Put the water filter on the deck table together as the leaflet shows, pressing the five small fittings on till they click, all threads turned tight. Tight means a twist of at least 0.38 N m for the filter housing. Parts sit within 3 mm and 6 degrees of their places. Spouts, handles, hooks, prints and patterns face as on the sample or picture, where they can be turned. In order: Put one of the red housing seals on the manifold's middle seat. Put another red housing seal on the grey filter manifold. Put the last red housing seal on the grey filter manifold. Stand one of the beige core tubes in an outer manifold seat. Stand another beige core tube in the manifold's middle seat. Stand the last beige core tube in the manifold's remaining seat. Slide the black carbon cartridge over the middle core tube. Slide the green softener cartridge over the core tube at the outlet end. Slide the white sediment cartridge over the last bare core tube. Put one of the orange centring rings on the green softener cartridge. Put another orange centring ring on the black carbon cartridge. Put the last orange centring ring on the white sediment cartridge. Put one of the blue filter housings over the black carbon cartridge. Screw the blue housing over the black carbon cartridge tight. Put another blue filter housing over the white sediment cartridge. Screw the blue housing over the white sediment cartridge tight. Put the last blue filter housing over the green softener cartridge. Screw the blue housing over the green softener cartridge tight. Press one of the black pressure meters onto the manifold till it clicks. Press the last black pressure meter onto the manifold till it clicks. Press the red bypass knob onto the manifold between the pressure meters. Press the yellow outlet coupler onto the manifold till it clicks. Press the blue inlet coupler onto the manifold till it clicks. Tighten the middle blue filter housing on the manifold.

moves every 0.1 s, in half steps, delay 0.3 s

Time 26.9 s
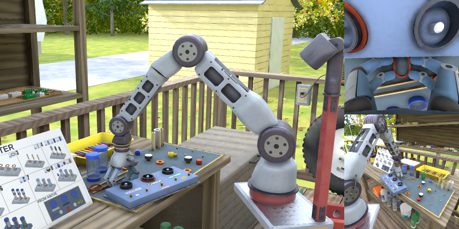C514 R454665620500600500429500429031t518477631i518524631m482521631r482479631e516532606

Rt500504500i500495500m500494500r500505500
Rt500504500i500495500m500494500r500505500
Rt500505500i500494500m500494500r500506500
Rt500505499i500494499m500494499r500506499
Rt500505499i500494499m500494499r500506499
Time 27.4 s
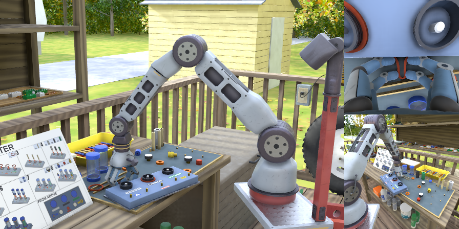C514 R454665620500600500429500429022t518480631i518518631m482515631r482486631e515532606

Rt500505499i500494499m500494499r500506499
Rt500504500i500495500m500495500r500505500
Rt500505500i500495500m500495500r500505500
R502504501t500505500i500495500m500494499r500506499
R502504499t500505500i500494500m500493499r500501499
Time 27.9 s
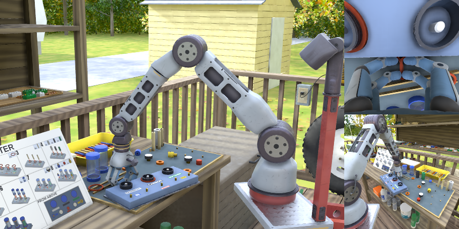C514 R454666620500600500429500429008t518487631i518511631m482508631r482492631e515532606

Rt500506499i500494499m500498498
R502502499t500502499i500497498m500496498r500504498
Rt500504497i500494496m500493496r500509496
Rt500505496i500492495m500492495r500510495
hold
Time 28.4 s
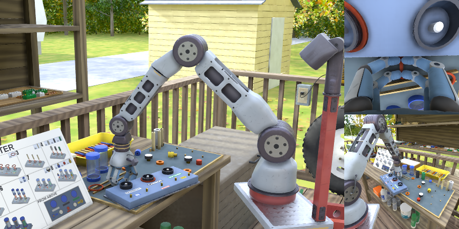C514 R454665620500600500429500429001t518491632i518508632m482507633r482492632e516532606

hold
Rt500504497
hold
R501504498
hold
R502502501
hold
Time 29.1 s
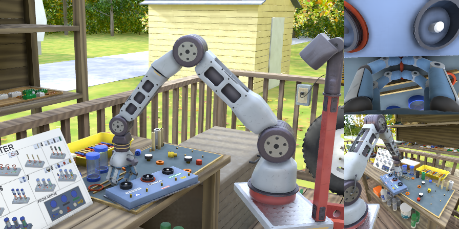C514 R454665620500600500429500429001t518491631i518508632m482507632r482493632e516532606

hold
R501502498
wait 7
R500498500
R501498498
R502496499
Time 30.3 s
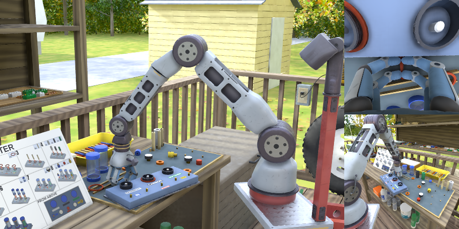C514 R454665620500600500429500429000t518491631i518508632m482507632r482493632e516532606

R502492499
R502488499
R501486498
R500484500
R500482500
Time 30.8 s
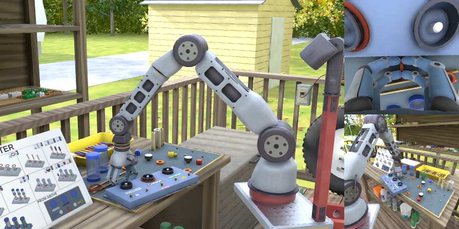C514 R454664620500600500429500429000t518491631i518508632m482507632r482493632e516531606

R500482500
R500484500
R500490500
hold
hold
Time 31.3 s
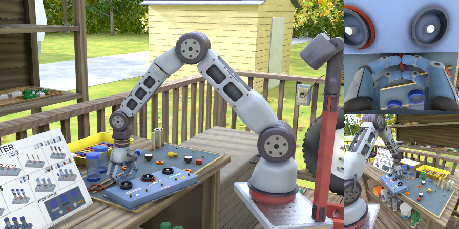C514 R454660620500600500429500429000t518491631i518507632m482507632r482493632e518529605

R488492513500494500500
R473488527500484500500
R457498544500472500500
R449512551500468500500
R461522540500476500500
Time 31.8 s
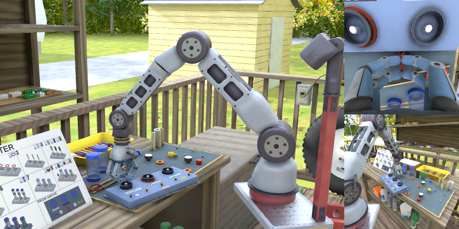C514 R453658621500600500430500428000t518491631i518507632m482507632r482493632e519529605

R482522519500488500500
R493516504499494502500
R498508501
hold
hold
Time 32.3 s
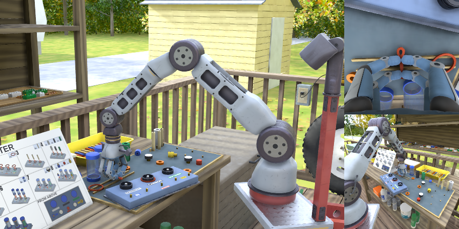C514 R444661631500600500447500415000t518491631i518507632m482507632r482493632e513536611

R500500500
hold
Ri500493496r500508496
Rt500497499i500501498m500500498r500500498
Rt500485502i500515500m500515500r500485500
Rt500477502i500524500m500525500r500475500
Rt500480502i500523501m500526500r500475500
